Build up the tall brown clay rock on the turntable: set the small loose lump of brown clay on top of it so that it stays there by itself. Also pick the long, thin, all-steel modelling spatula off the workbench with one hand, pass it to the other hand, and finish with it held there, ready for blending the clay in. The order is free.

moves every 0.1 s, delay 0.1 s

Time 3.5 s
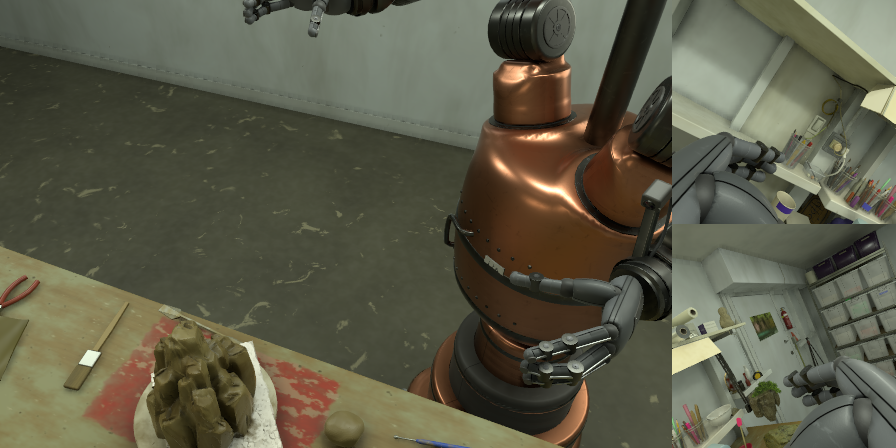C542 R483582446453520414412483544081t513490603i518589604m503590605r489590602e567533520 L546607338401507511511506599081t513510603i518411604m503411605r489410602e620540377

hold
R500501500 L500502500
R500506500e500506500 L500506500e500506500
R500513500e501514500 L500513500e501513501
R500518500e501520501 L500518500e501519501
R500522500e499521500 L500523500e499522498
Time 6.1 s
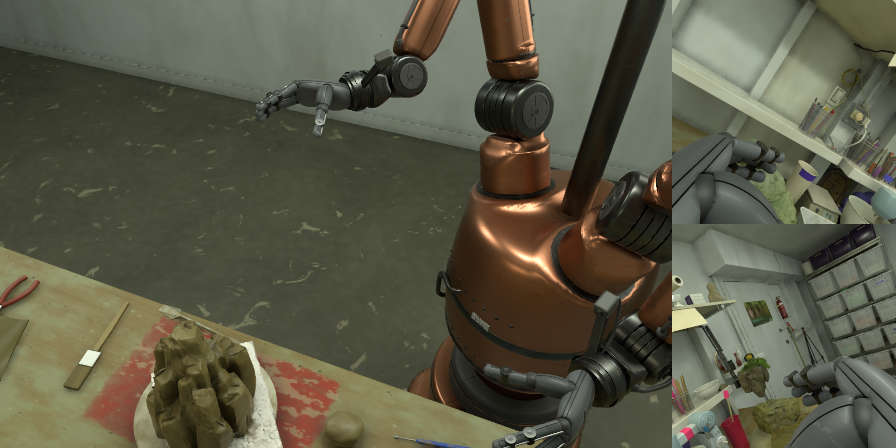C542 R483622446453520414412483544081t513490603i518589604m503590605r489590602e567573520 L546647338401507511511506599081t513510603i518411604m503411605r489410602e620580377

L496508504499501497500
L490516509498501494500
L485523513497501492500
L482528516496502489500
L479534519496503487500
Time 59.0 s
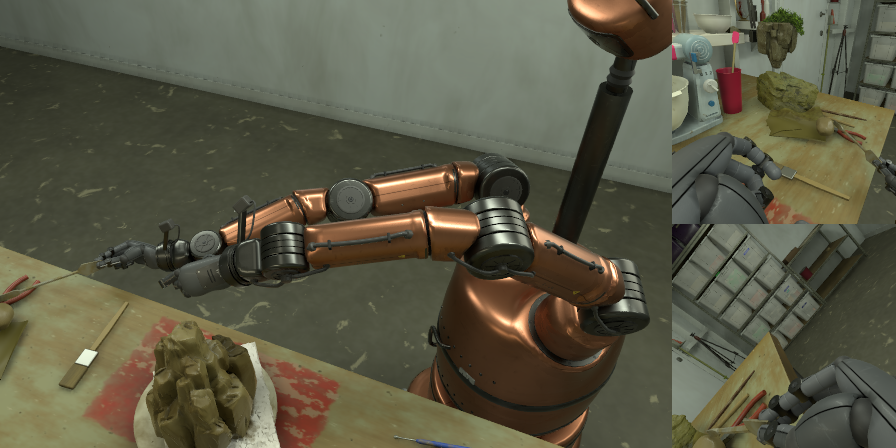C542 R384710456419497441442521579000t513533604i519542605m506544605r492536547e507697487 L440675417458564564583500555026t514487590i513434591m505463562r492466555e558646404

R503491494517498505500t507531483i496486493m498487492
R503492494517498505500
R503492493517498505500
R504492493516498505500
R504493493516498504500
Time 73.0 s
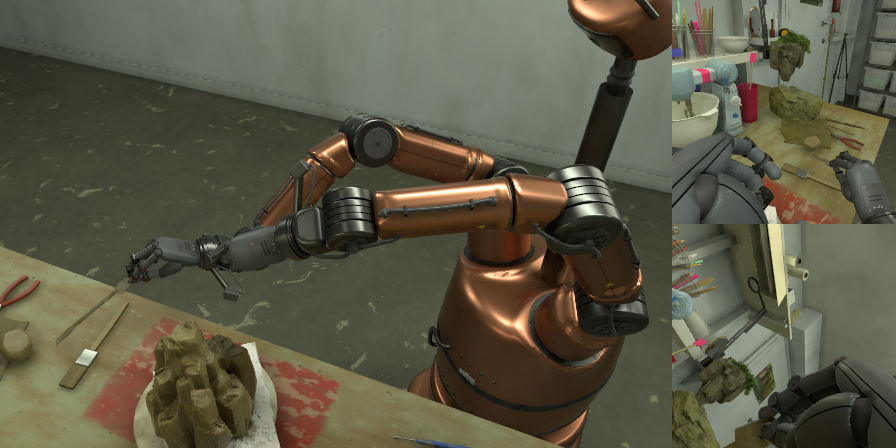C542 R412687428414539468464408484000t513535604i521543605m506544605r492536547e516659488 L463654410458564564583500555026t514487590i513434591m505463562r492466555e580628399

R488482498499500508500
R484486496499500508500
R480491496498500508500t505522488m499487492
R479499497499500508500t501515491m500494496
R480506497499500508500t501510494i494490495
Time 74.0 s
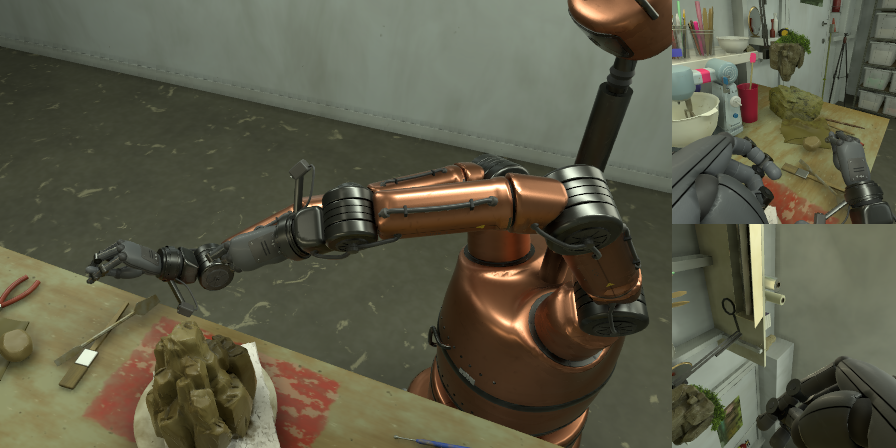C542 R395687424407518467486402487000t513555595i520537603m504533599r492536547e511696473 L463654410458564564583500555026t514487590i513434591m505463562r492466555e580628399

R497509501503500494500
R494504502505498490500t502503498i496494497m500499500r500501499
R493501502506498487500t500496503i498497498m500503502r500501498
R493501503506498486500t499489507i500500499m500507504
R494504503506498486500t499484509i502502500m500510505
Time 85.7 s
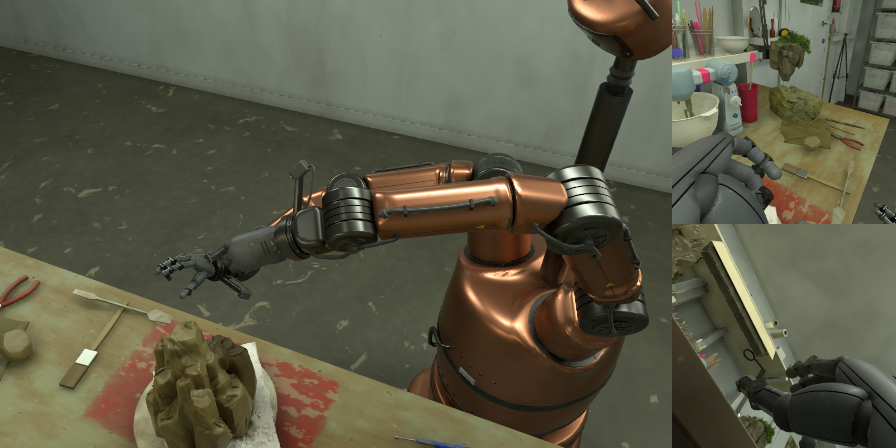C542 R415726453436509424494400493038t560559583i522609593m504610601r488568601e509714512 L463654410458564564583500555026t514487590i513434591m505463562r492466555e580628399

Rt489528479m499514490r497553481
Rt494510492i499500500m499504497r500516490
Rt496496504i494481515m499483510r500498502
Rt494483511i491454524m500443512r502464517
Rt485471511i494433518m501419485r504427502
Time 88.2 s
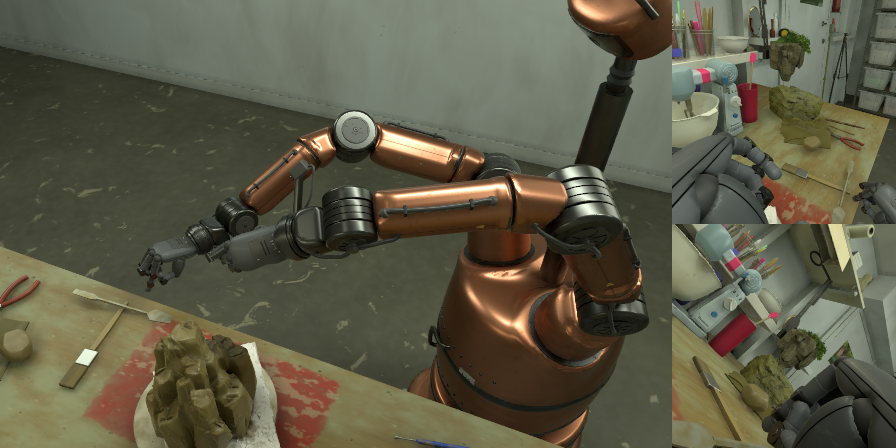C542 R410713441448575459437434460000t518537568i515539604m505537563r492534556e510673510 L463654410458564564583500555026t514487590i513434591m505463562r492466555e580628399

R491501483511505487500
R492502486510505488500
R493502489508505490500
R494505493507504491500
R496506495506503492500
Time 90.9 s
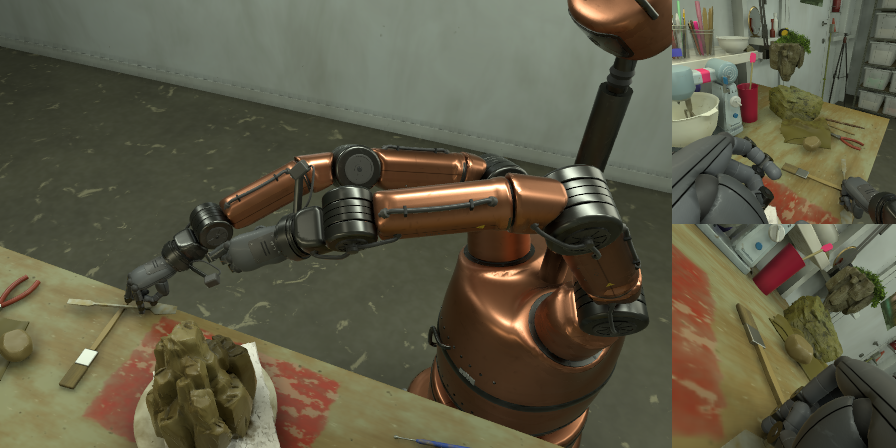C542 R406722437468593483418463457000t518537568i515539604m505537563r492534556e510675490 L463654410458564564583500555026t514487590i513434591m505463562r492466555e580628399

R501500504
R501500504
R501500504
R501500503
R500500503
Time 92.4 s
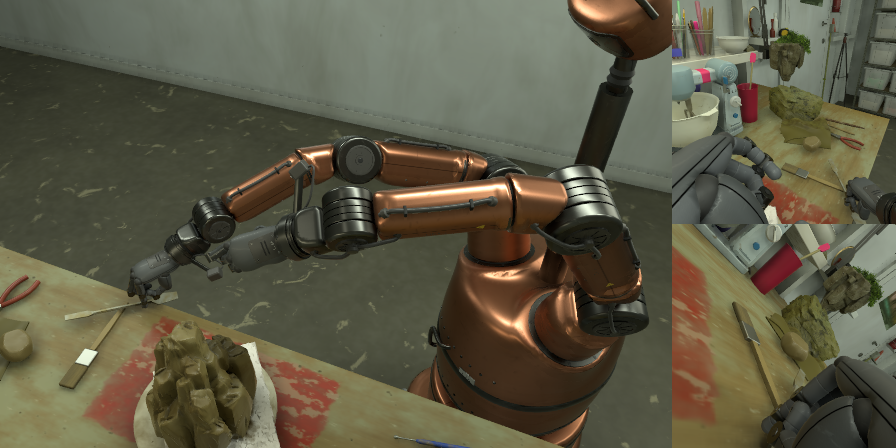C542 R407720439468593483418464457000t518537568i515539604m505537563r492534556e510672492 L463654410458564564583500555026t514487590i513434591m505463562r492466555e580628399

R500489500
R500496500
hold
hold
R508494503499501502500
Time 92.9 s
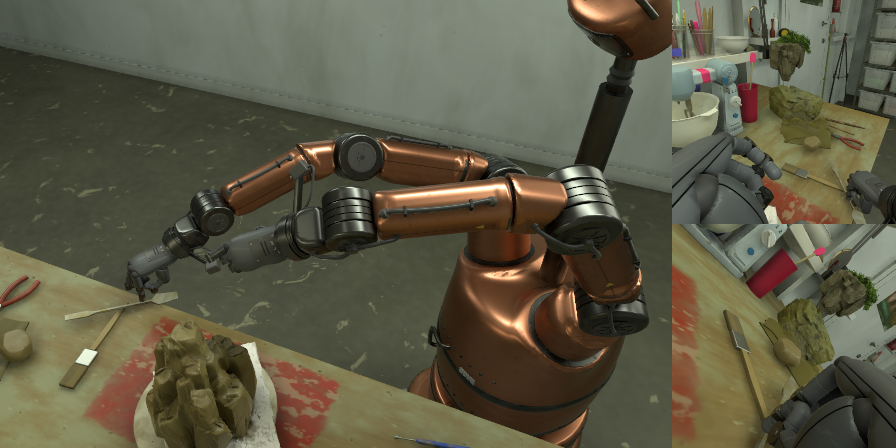C542 R407716440468593483418463457000t518537568i515539604m505537563r492534556e511671491 L463654410458564564583500555026t514487590i513434591m505463562r492466555e580628399

R517489506498502505500
R526487510497502508500
R530490513496502510500
R526495512494502512500
R519500509493502515500
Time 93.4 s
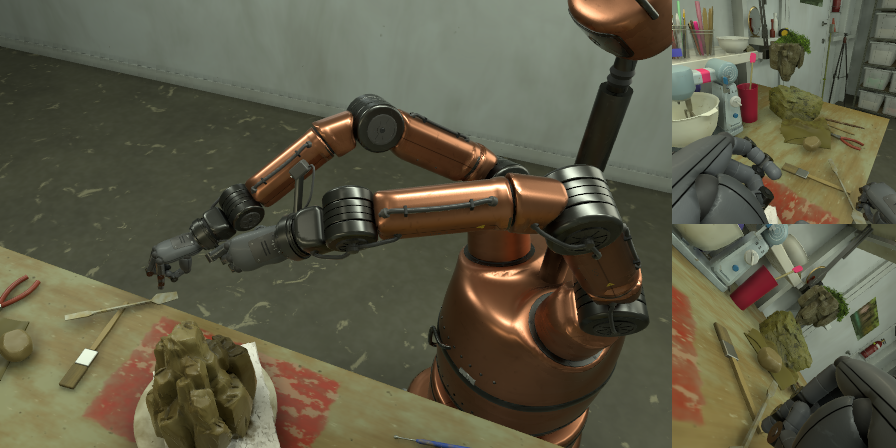C542 R419711445453585478423448463000t518537568i515539604m505537563r492534556e522649491 L463654410458564564583500555026t514487590i513434591m505463562r492466555e580628399

R515504508494503517500
R514506508494503518500
R514507507494502519500
R513508506493502518500
R512509506493502518500
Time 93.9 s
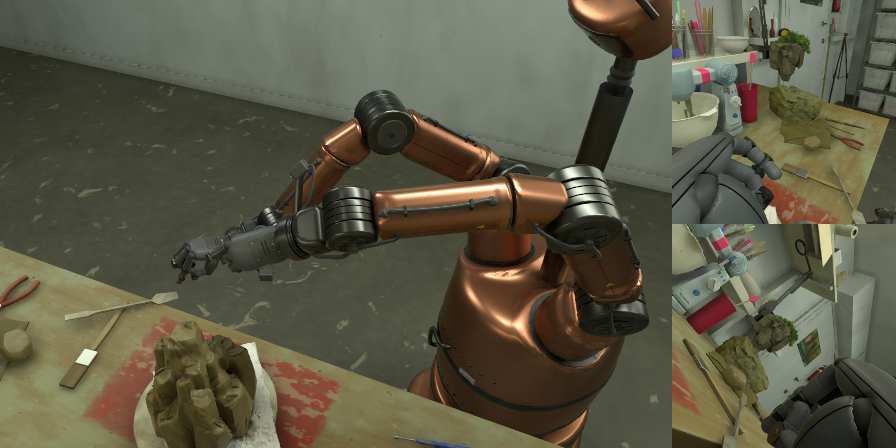C542 R426713449427562472444422474000t518537568i515539604m505537563r492534556e523649485 L463654410458564564583500555026t514487590i513434591m505463562r492466555e580628399

R511510505494502518500
R509511504493502518500
R507513503493502518500
R505513502493502518500
R503514502494502518500
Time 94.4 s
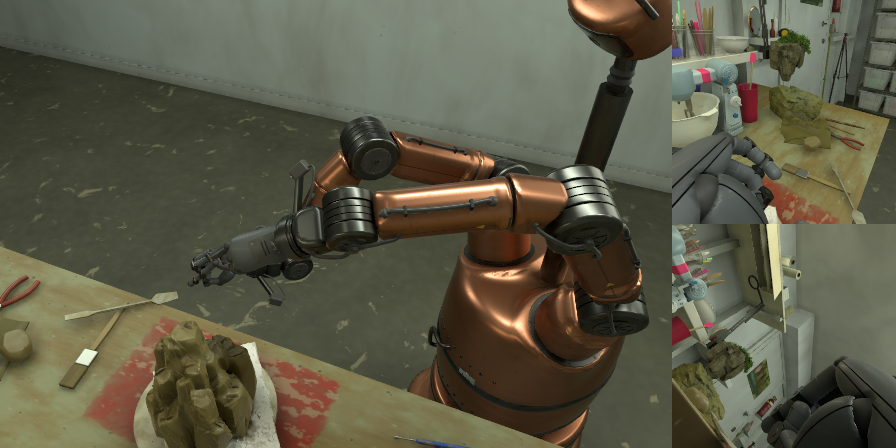C542 R429718451410531469472405486000t518537568i515539604m505537563r492534556e515664482 L463654410458564564583500555026t514487590i513434591m505463562r492466555e580628399

R501513501494501516500
R501512501495501514500
R501511501496502512500
R500509500496501509500
R499507500497501507500
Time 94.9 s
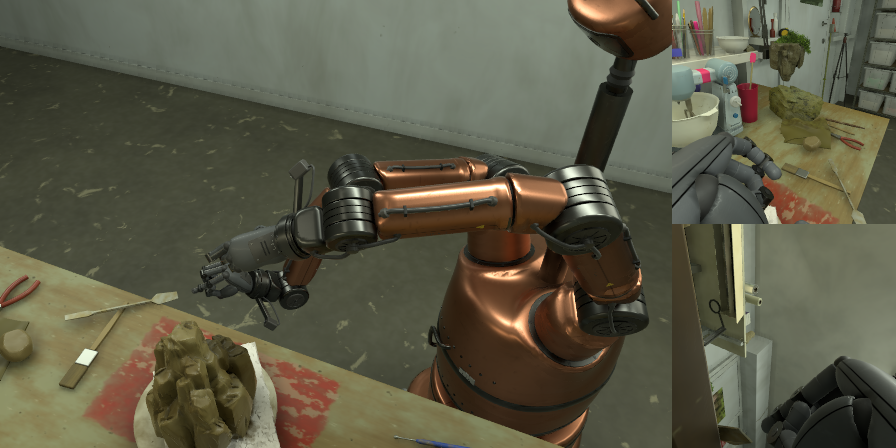C542 R430724451405506469495400495000t518537568i515539604m505537563r492534556e510682480 L463654410458564564583500555026t514487590i513434591m505463562r492466555e580628399

R500504500498501505500
R500502500499500503500
hold
hold
hold
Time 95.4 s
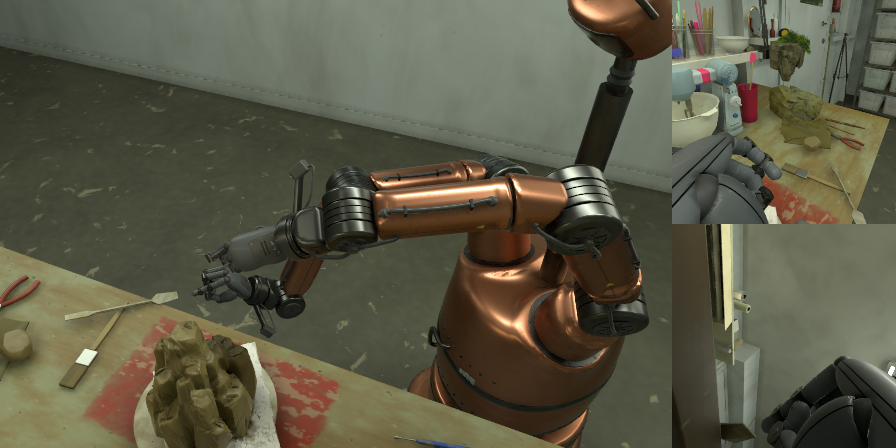C542 R429725451405500470501400497000t518537568i515539604m505537563r492534556e509687479 L463654410458564564583500555026t514487590i513434591m505463562r492466555e580628399

Rt499500501i500504501
Rt499500512i499515503m500501509
Rt497486531i501533504m499512529
Rt495463535i504544500m500531539
Rt496454523i504538497m501549532
Rt498466508i505522496m501538515
Rt500482499i503512497m501523502
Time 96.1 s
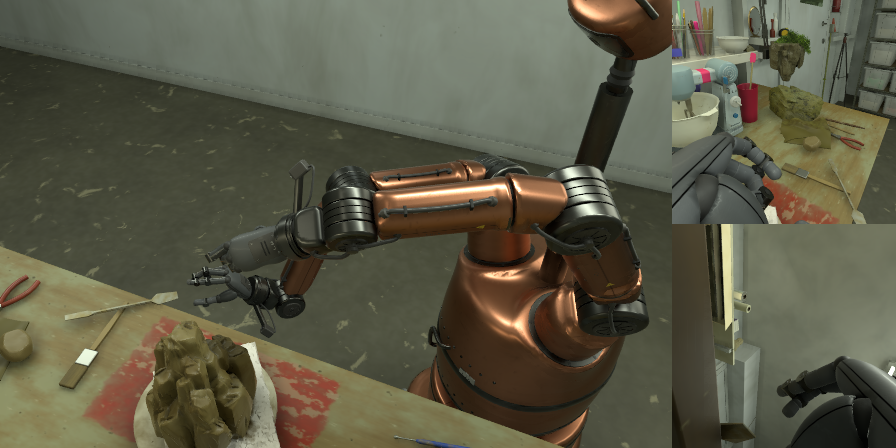C542 R429725451405501470500400497071t513497604i518582606m505578606r492534556e509687479 L463654410458564564583500555026t514487590i513434591m505463562r492466555e580628399

Rt500493499m500511500
Rm500507500
hold
Rt500515501i500488501m500489500
R499499500t500511501i500488501
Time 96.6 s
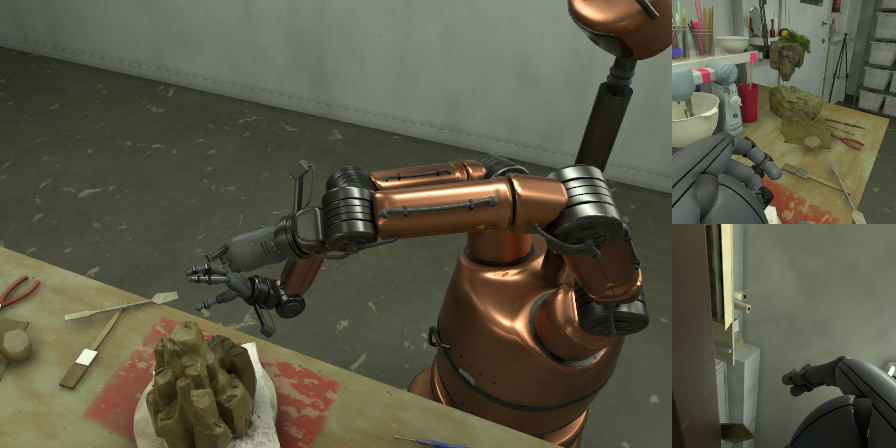C542 R429725451405501470500400497081t513492604i520586605m505587605r492534556e509687479 L463654410458564564583500555026t514487590i513434591m505463562r492466555e580628399

R498499499t500514500i500488500m500489500
R498500499t500510500i500490500m500488500
R497499499t500512500i500489500m500488500
R496499499t500513500i500488500m500488500
R496499498t500505500i500490500
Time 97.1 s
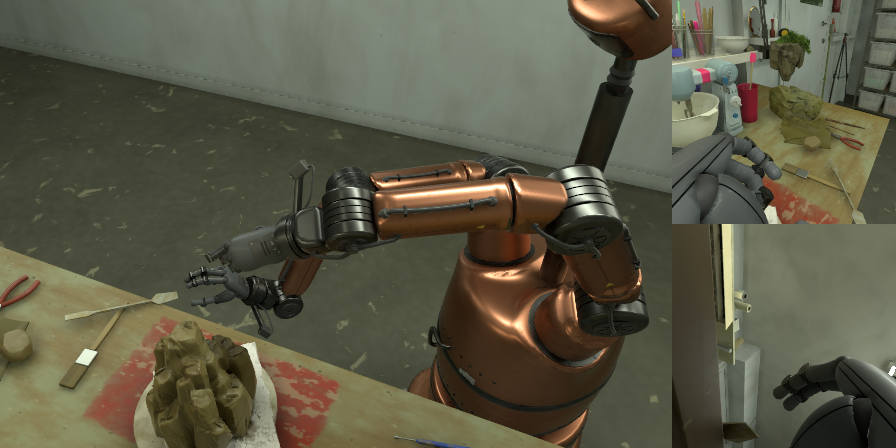C542 R428725450405501470501400497042t513512605i520567606m505567606r492534556e509687479 L463654410458564564583500555026t514487590i513434591m505463562r492466555e580628399

R496499498t500503500i500495500m500495500
R496499498t500503500i500497500m500496500
R496499499t500502499i500498499m500498499
R497499499t500510498i500494499m500495498r500500498
R497499499t500502500i500498500m500498500r500500499
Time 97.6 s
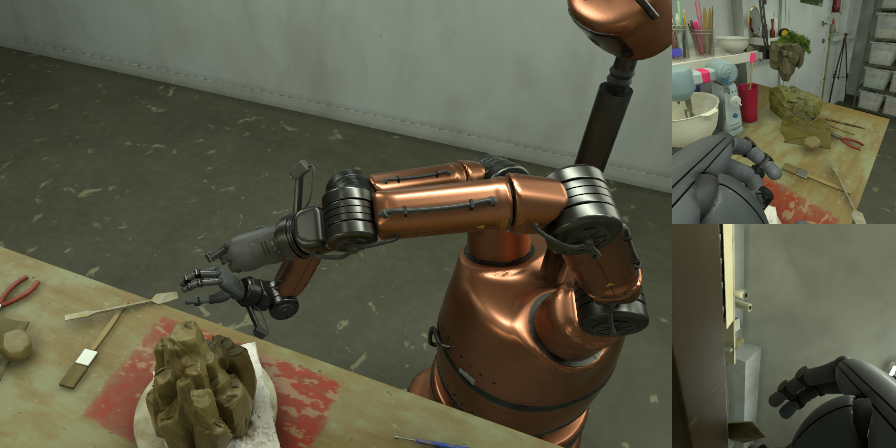C542 R425725449405500470501400497029t513518604i520559605m505561605r492534555e509688479 L463654410458564564583500555026t514487590i513434591m505463562r492466555e580628399

R497500499t500507499i500497500m500496500r500500498
R498500499t500497501i500503501m500501501r500500501
R499499499i500503500
R499499499500500501500
R499499500
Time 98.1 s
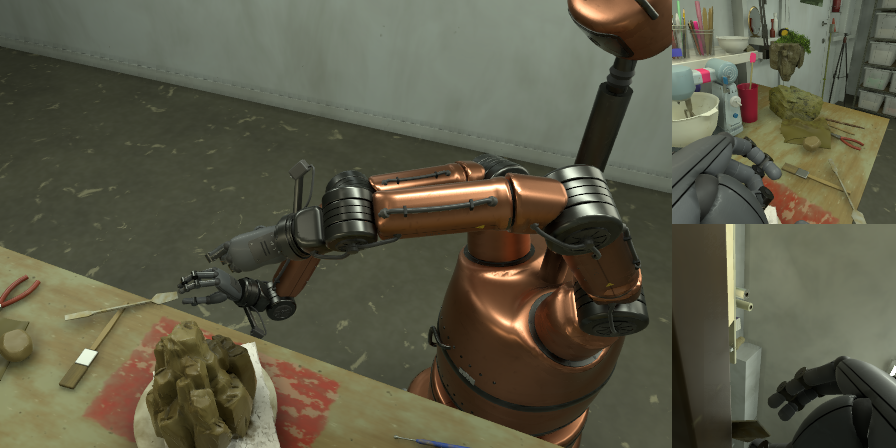C542 R424725449405500470501400497029t513519604i520560605m505560605r492534555e509690479 L463654410458564564583500555026t514487590i513434591m505463562r492466555e580628399

hold
R500499500
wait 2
R498499499
R495499499
R492499498
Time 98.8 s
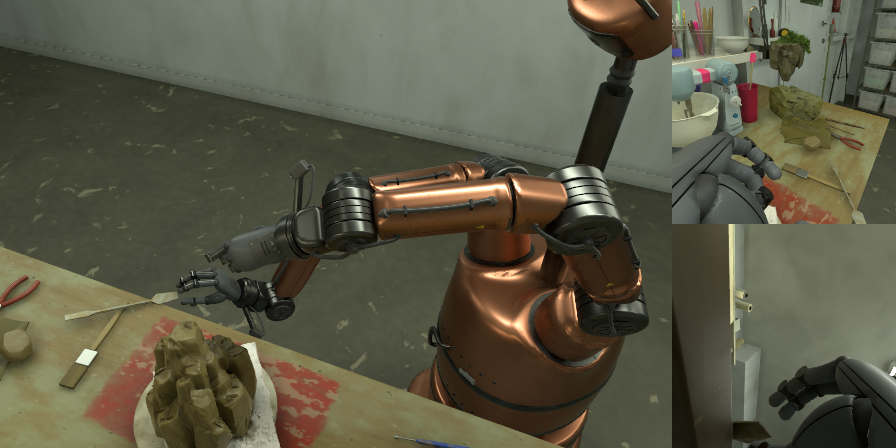C542 R423725449405500470501400497029t513519604i520561605m505560605r492534555e509690479 L463654410458564564583500555026t514487590i513434591m505463562r492466555e580628399

R491499498
R492499498
R493499498
R495499499
R497500499
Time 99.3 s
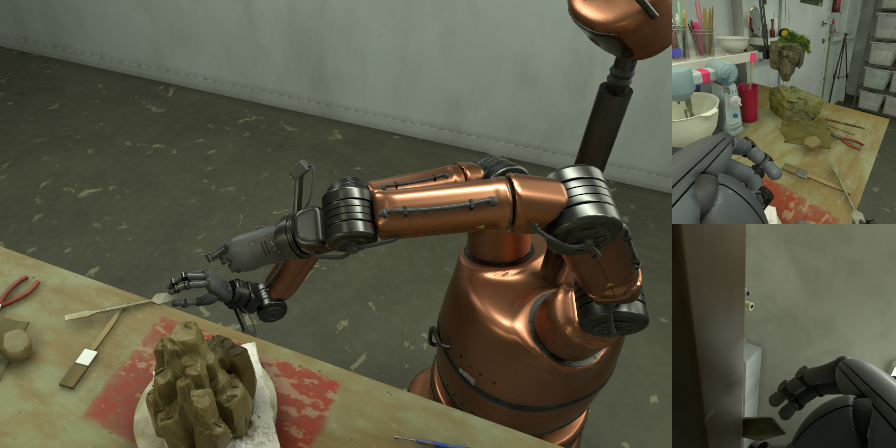C542 R419724447405500470501400497029t513519604i520561605m505560605r492534555e509693479 L463654410458564564583500555026t514487590i513434591m505463562r492466555e580628399

hold
hold
hold
Rt500505500i500496500m500495500
hold
Rt500505500i500496500m500495500
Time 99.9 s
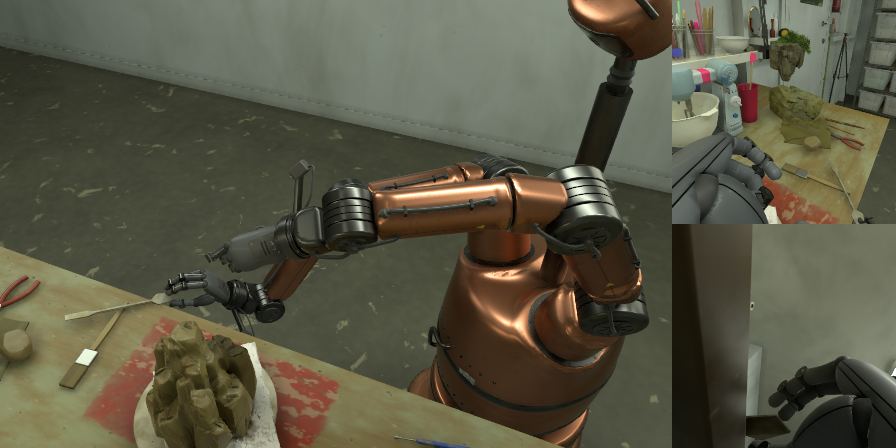C542 R419724447405500470501400497023t513522605i520558605m505557605r492534555e509694479 L463654410458564564583500555026t514487590i513434591m505463562r492466555e580628399

Rt500504500i500496500m500495500
Rt500504500i500496500m500495500
Rt499504500i500496500m500495500
Rt499504500i500495500m500495500
Rt500504500i500495500m500495500
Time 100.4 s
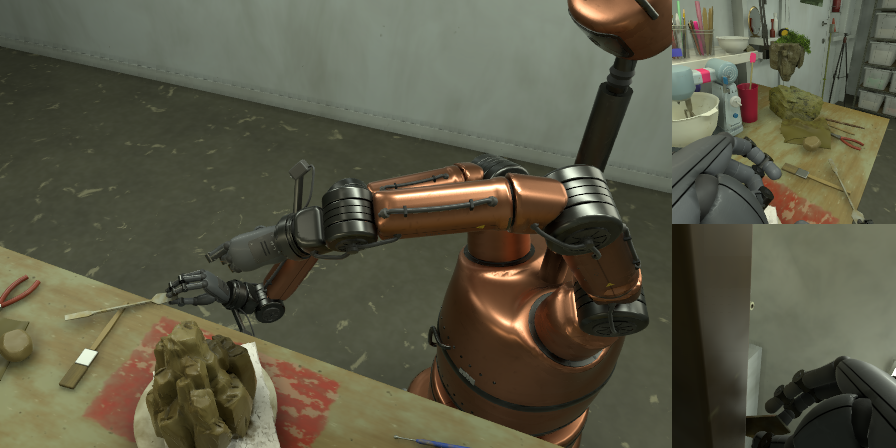C542 R419724447405500470501400497011t513527605i520552605m505550605r492534555e509694479 L463654410458564564583500555026t514487590i513434591m505463562r492466555e580628399

Rt500505500i500495500m500495500
Rt500505500i500495500m500495500
Rt500505500i500495500m500495500
Rt500505500i500495500m500500499
Rt500502499i500497500m500499499
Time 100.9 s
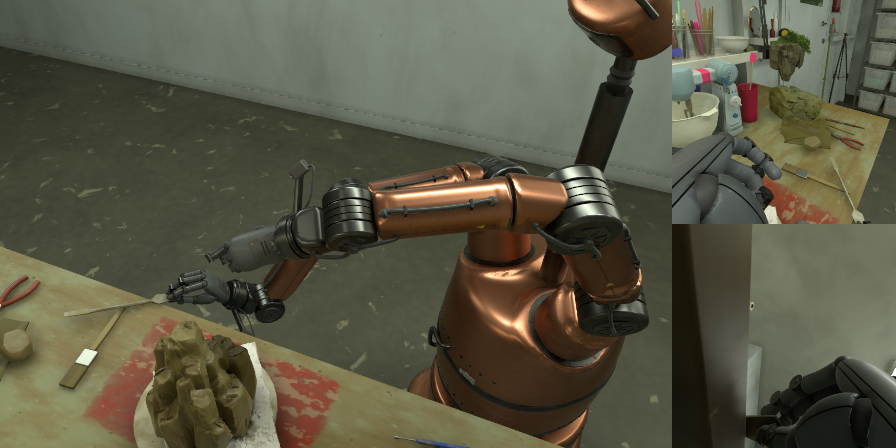C542 R419724447405500470501400497000t513532605i520546606m505545606r492534555e509694479 L463654410458564564583500555026t514487590i513434591m505463562r492466555e580628399

Rt501513494i498495497m500493496r500500499
Rt503524488i497490494m499486493r500500497
Rt504530483i496486492m499484490
Rm498485491
Ri496487494r500500498
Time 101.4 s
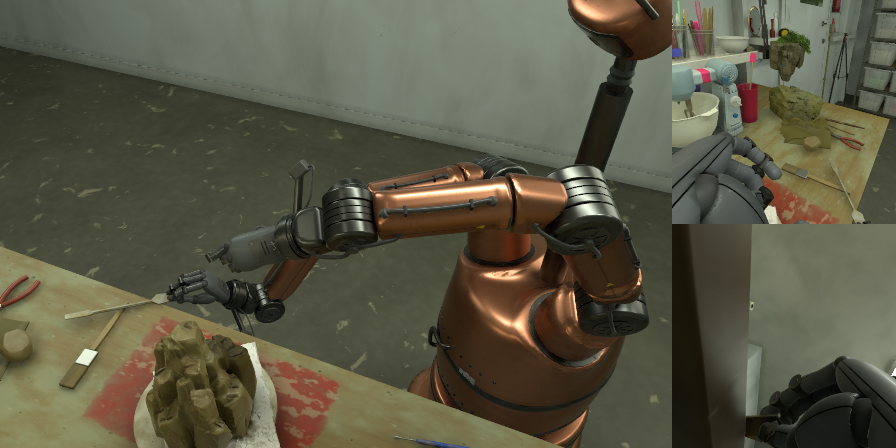C542 R418724447405500470501400497000t513535604i522544604m505544605r492534553e509694479 L463654410458564564583500555026t514487590i513434591m505463562r492466555e580628399

Rr500500498
Rr500500498
Rt504527485i501485493r500500498
R500501500
Rt503527485r500501498
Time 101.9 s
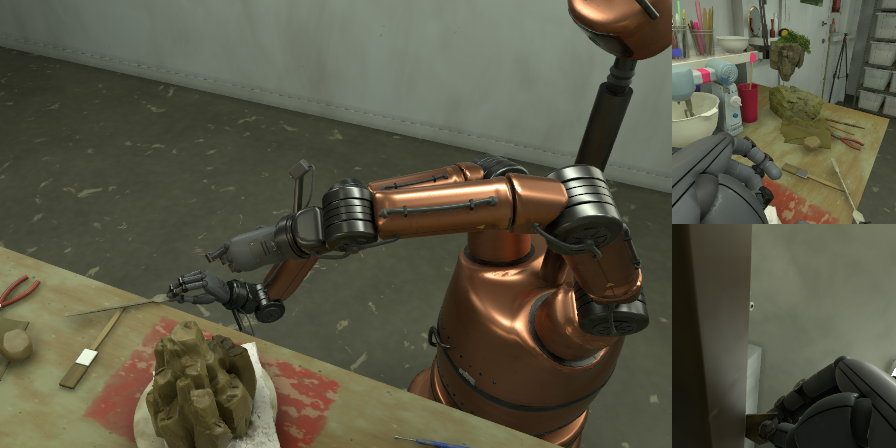C542 R419724447405500470502400497000t514535604i519545605m505543605r492534550e509694479 L463654410458564564583500555026t514487590i513434591m505463562r492466555e580628399

hold
R500499500i497487494r500501498
R500496500
R501493500499500501500
R501488499498500503500t501529484i494489495r500501499
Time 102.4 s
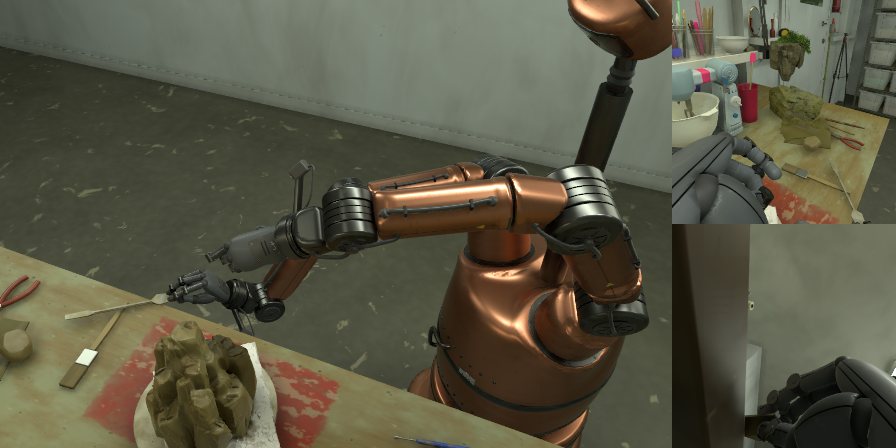C542 R419723447405499470502400497000t514534604i523543604m506544605r492535548e509693479 L463654410458564564583500555026t514487590i513434591m505463562r492466555e580628399

R500484499498500503500
R499480500498500504500
R499477499497500504500t503527485i497486493m498485491
R497474496497500504500
R494471494499500503500
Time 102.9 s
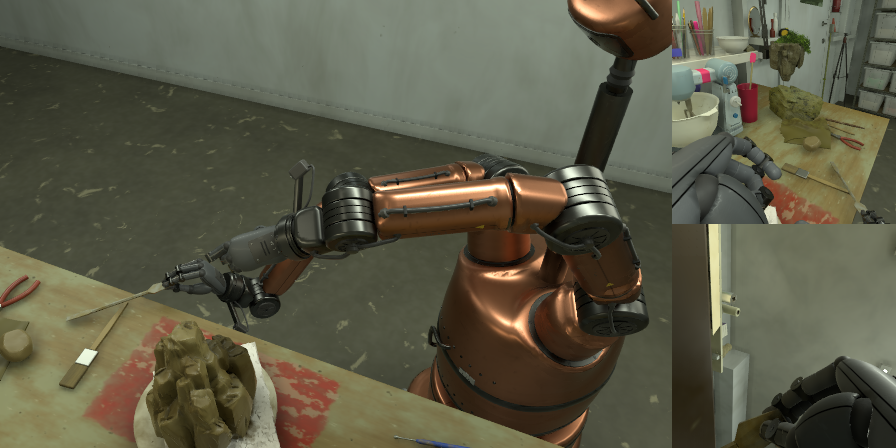C542 R418712446405491470508400502000t513536603i518546605m506544605r492536547e509689479 L463654410458564564583500555026t514487590i513434591m505463562r492466555e580628399

R490470491502500500500
R487471489504499497500
R486472488504499497500
R486475487504499497500
R487478488504499496500
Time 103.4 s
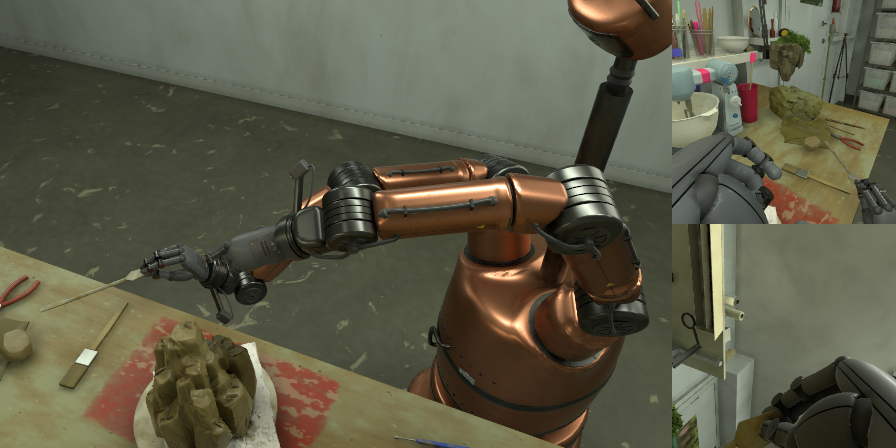C542 R411698440405496468505400496000t513536603i518546605m506544605r492536547e511681477 L463654410458564564583500555026t514487590i513434591m505463562r492466555e580628399

R488480490504500496500
R490481491503500497500
R491485491503499498500
R492487493503499498500t501526485m498484490
R493488494
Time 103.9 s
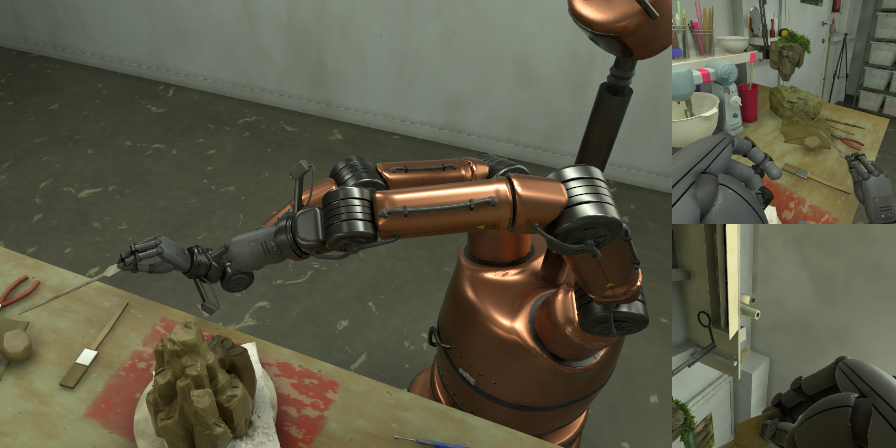C542 R405689435406504467500401490000t513536603i518546605m506544605r492536547e512678477 L463654410458564564583500555026t514487590i513434591m505463562r492466555e580628399

R495489495501500499500
R496492496502500499500
hold
hold
R500499500
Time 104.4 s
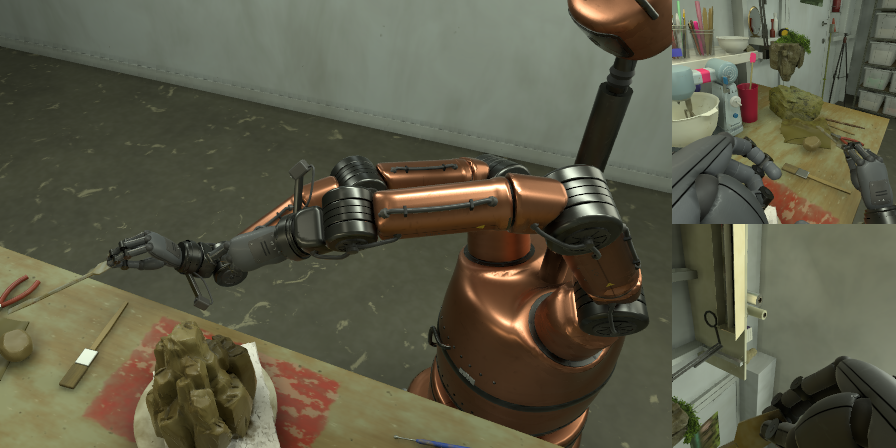C542 R403686433406506467498401488000t513536603i518546605m505544605r492536547e512678476 L463654410458564564583500555026t514487590i513434591m505463562r492466555e580628399

hold
hold
R495500496502500498500
R490500491505499496500t501525486
R489501490506499496500
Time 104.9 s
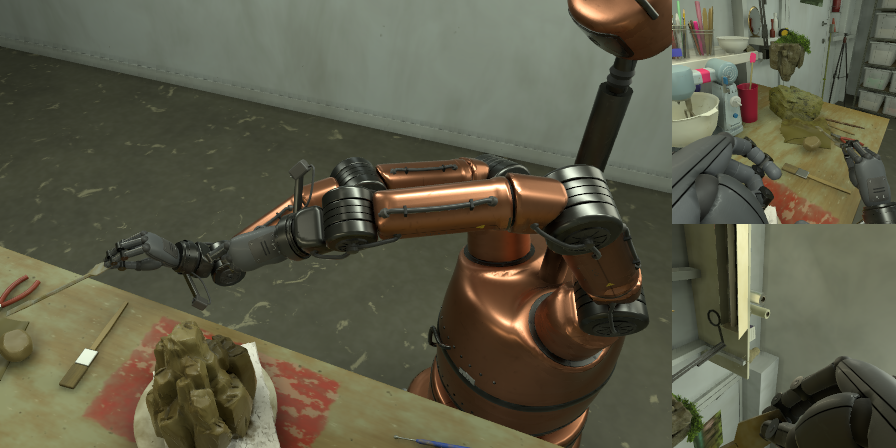C542 R401686431406509467496401484000t513536603i518546605m505544605r492536547e512680476 L463654410458564564583500555026t514487590i513434591m505463562r492466555e580628399

R490500492506500496500
R491501493507500496500
R491502494507499496500
R491504494506499496500
R492505495506500495500
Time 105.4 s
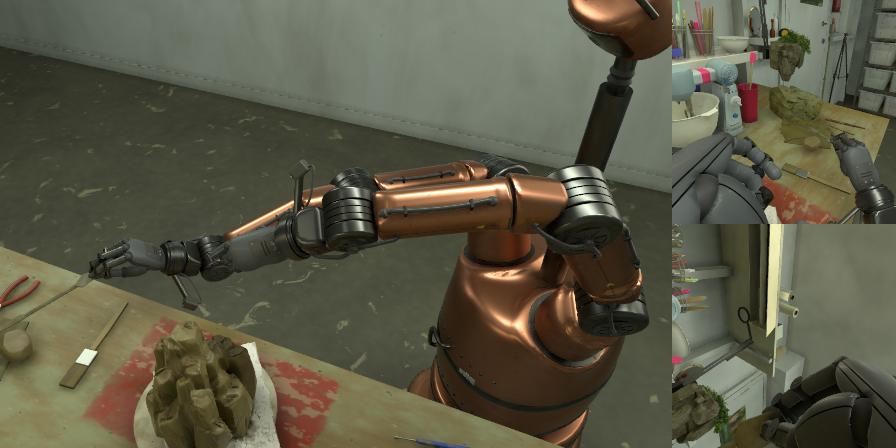C542 R395688427408521468488405472000t513536603i518546605m505544605r492536547e511687475 L463654410458564564583500555026t514487590i513434591m505463562r492466555e580628399

R494505495506500495500
R495505495506499496500
R497508497
R499509501501500499500
R498511502502501496500
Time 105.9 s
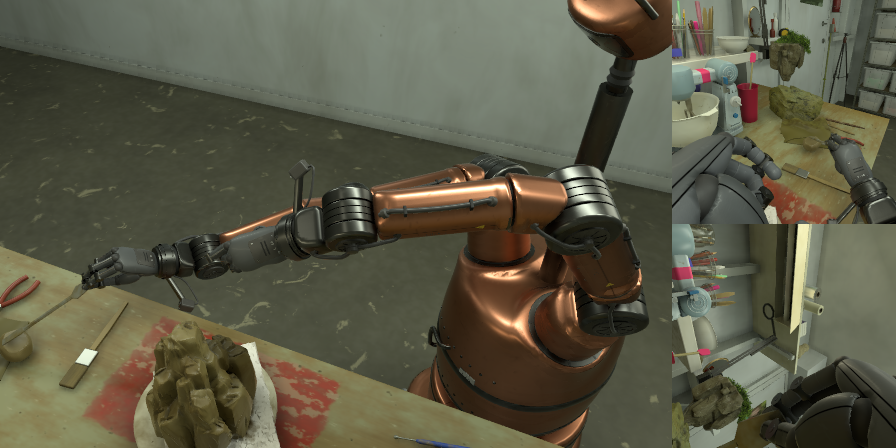C542 R393692426409529469483408465000t513536603i518546605m505544605r492536547e510694475 L463654410458564564583500555026t514487590i513434591m505463562r492466555e580628399

R497514501503501491500t500525487
R496515500504501489500
R497514500504501489500
R498514502504502489500
R499513502504501489500t500527485
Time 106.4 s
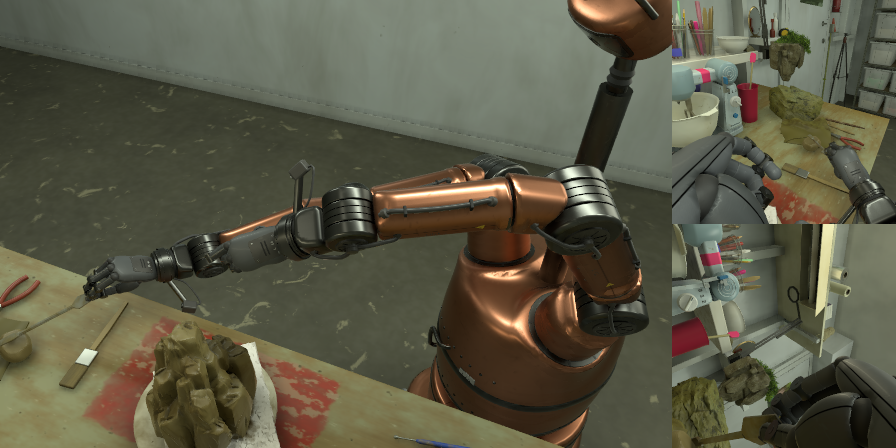C542 R392701426416547474465415459000t512534604i518544605m505543605r492536547e510693475 L463654410458564564583500555026t514487590i513434591m505463562r492466555e580628399

R500508501
Rt501529484i499488494
R500500500500500499500
Ri498491496m499486491
Ri497498499
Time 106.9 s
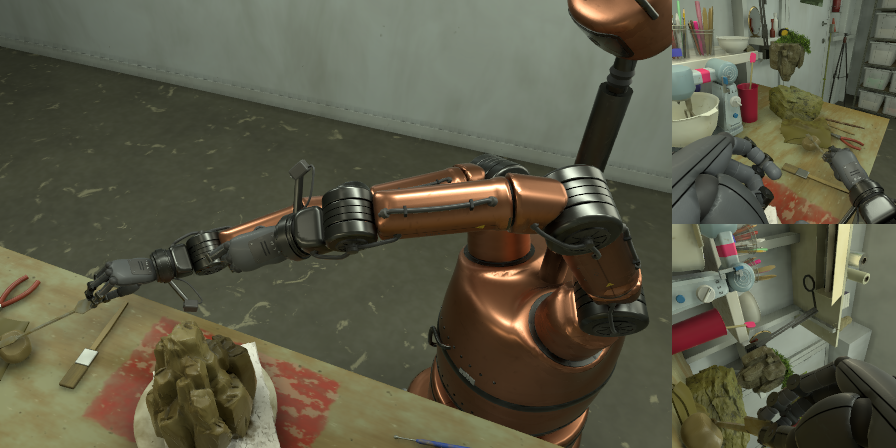C542 R392703427419553475460419458000t511532604i522541603m505543605r492536547e510693475 L463654410458564564583500555026t514487590i513434591m505463562r492466555e580628399

R501499501499501499500
R505493502495502495500i498493497
R511486504490503491500
R515483505487505489500
R514484505487505488500
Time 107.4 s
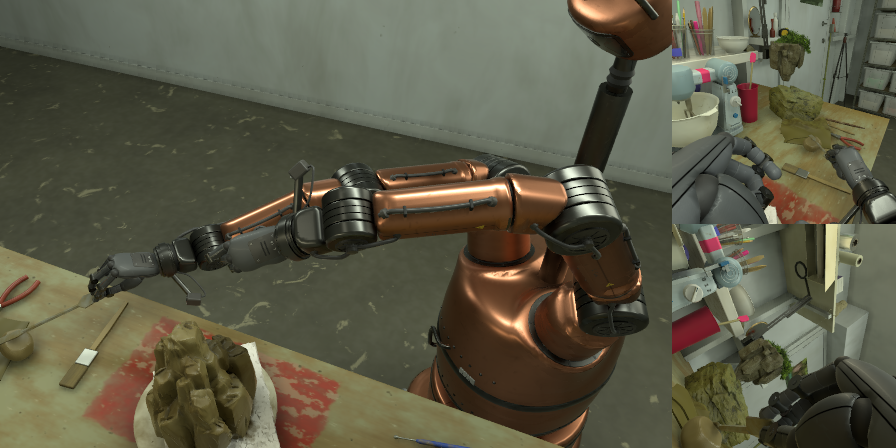C542 R395699428423557472450419471000t511533604i521543604m504543605r492536547e513676474 L463654410458564564583500555026t514487590i513434591m505463562r492466555e580628399

R513485505490504489500
R513486505495503491500
R513486504499501493500
R512485503501500494500
R512486504502500494500
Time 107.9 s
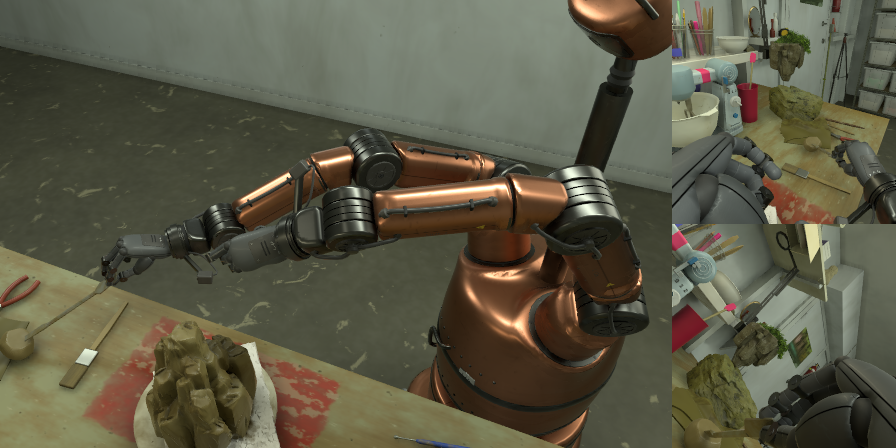C542 R402691431431566470437425480000t511534604i521543604m504543605r492536547e519660476 L463654410458564564583500555026t514487590i513434591m505463562r492466555e580628399

R512487503502500494500
R512488503502500494500t503528484
R511488503503500495500
R511489503503500495500
R511490503502500494500t504527485i496490496
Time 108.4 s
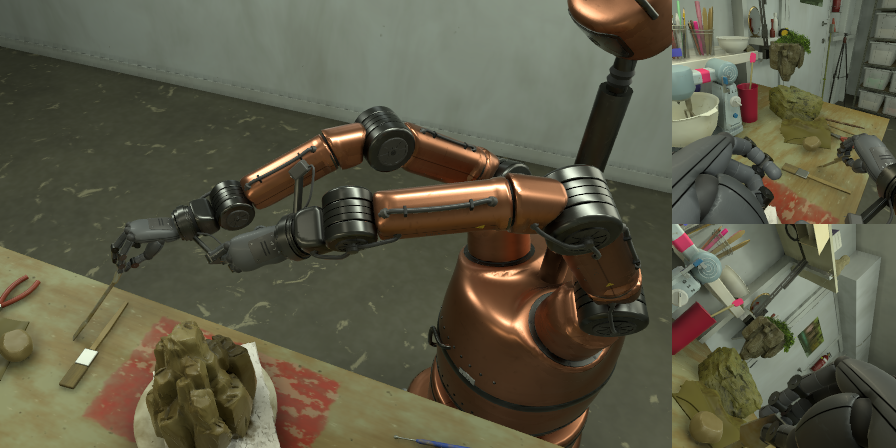C542 R409686433439574473429433477000t511535604i521544605m504544605r492536547e524651479 L463654410458564564583500555026t514487590i513434591m505463562r492466555e580628399

R511490504502500494500
R510489503502500495500
R506481501501500497500i497487494
R502472501
R500467501
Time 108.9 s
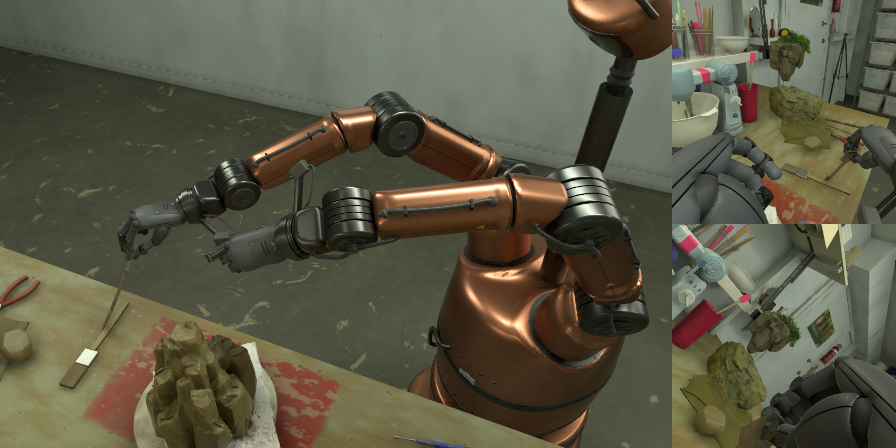C542 R413677434444579475424439476000t512535603i519545605m504544605r492536547e527645481 L463654410458564564583500555026t514487590i513434591m505463562r492466555e580628399

R500468501t503526486i498486493
R501474500
R500481500
R500489500
hold
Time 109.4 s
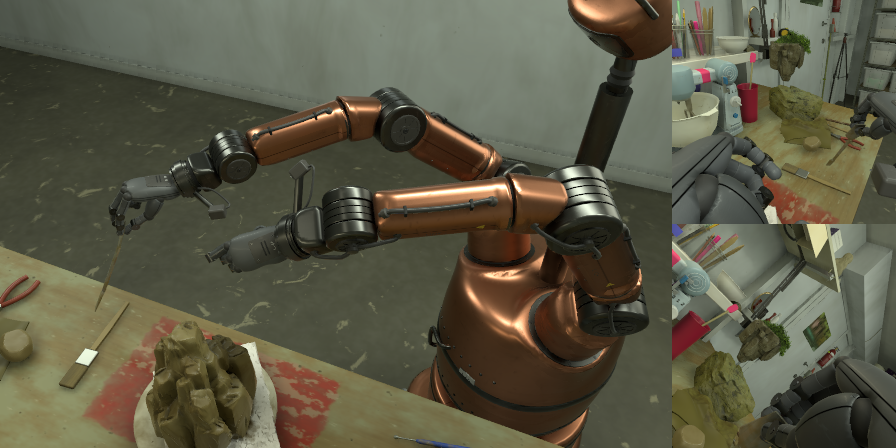C542 R412665434444579475424439476000t512535603i519545605m504544605r492536547e528644482 L463654410458564564583500555026t514487590i513434591m505463562r492466555e580628399

hold
hold
R500503502499500503500
R499507505498500506500
R499509508498499508500
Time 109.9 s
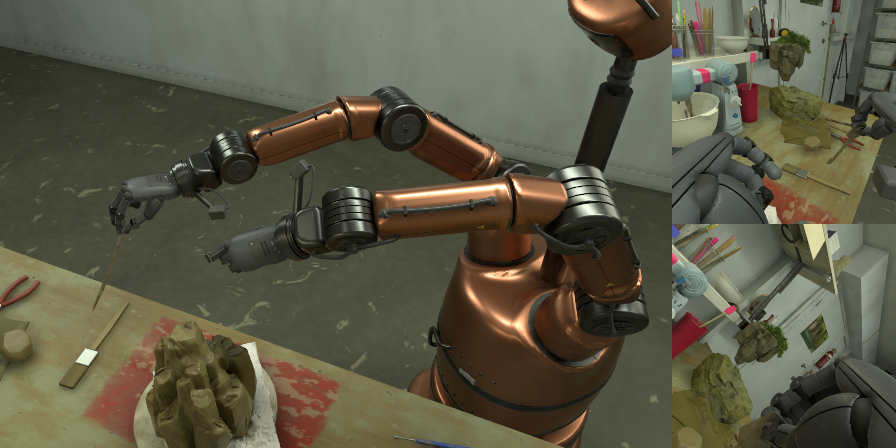C542 R412666435441576474427436477000t512535603i519545605m504544605r492536547e528643483 L463654410458564564583500555026t514487590i513434591m505463562r492466555e580628399

R499512510498499510500
R498516512496500513500
R498519513495500515500
R498522515495499516500
R497523516496499517500
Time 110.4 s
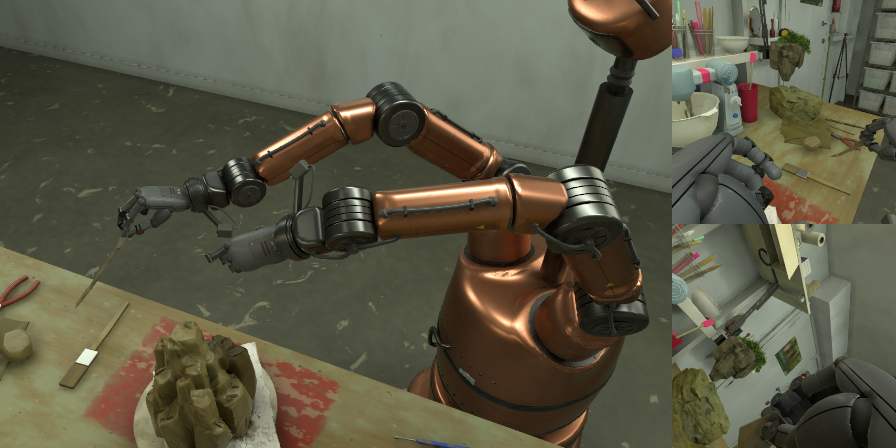C542 R411675441425558468445418481000t512535603i519545605m504544605r492536547e527644486 L463654410458564564583500555026t514487590i513434591m505463562r492466555e580628399

R497524514495499518500
R497525513495499519500
R496529513495499519500
R496533513494498519500
R496535512494498518500
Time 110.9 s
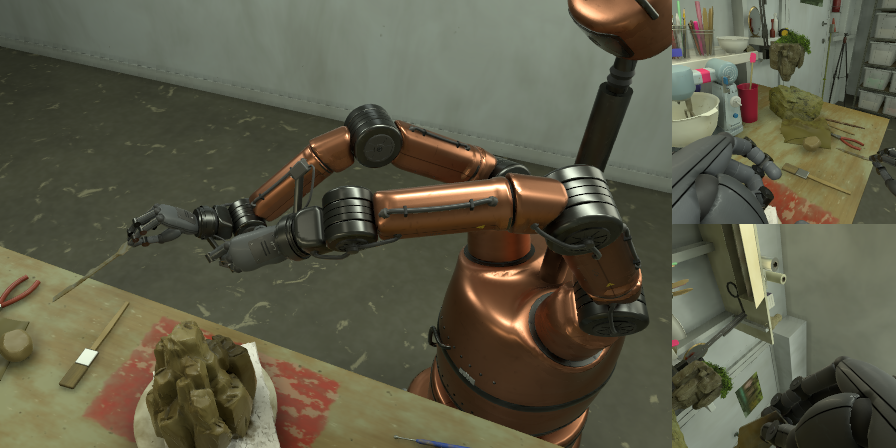C542 R408689448411526462476404488000t512535603i519545605m504544605r492536547e516661486 L463654410458564564583500555026t514487590i513434591m505463562r492466555e580628399

R496536511494498518500
R497535509494498518500
R497535508495498516500
R498534506497499511500
R499533503498500506500
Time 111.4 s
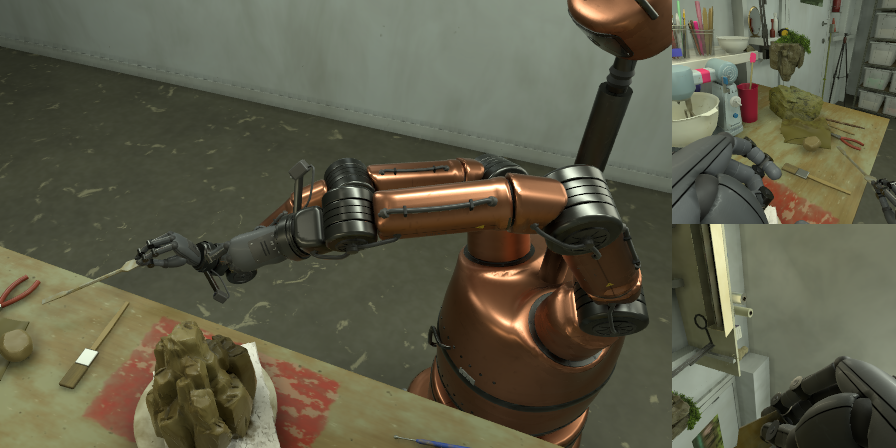C542 R406708453409497458505400497000t512535603i519545605m504544605r492536547e507693486 L463654410458564564583500555026t514487590i513434591m505463562r492466555e580628399

R500531501
R500528500
R499522501
R499518500
R500514500
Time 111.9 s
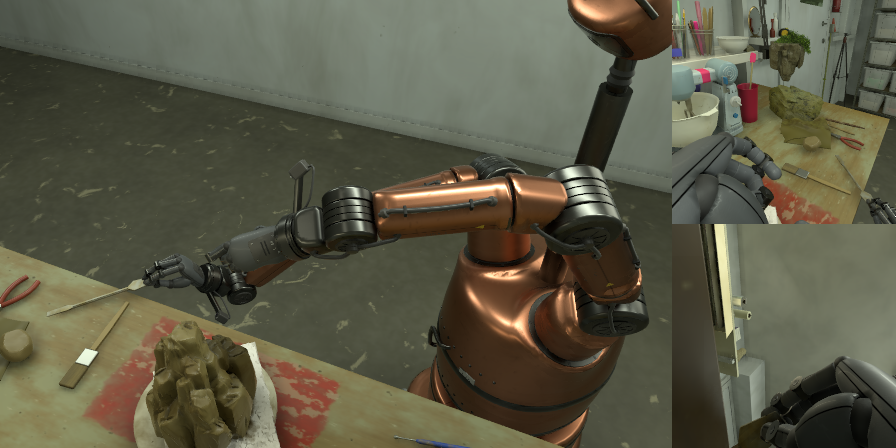C542 R406722453409495458507400498000t512535603i519545605m504544605r492536547e509711487 L463654410458564564583500555026t514487590i513434591m505463562r492466555e580628399

R500510500
hold
R500502500
hold
hold
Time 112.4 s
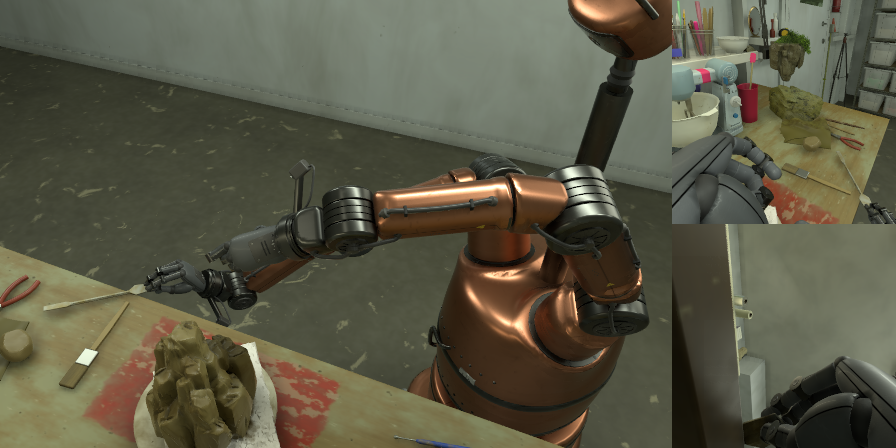C542 R406724453409495458507400498000t512535604i519544605m504544605r492536547e510716487 L463654410458564564583500555026t514487590i513434591m505463562r492466555e580628399

Rt502520490i499490495m500488493
R500499500t501507498i500497499m500496498
Rt500499500i500501500m500501500
Rt500497500i499504500m500503500
Rt500496499i500505500m500505500
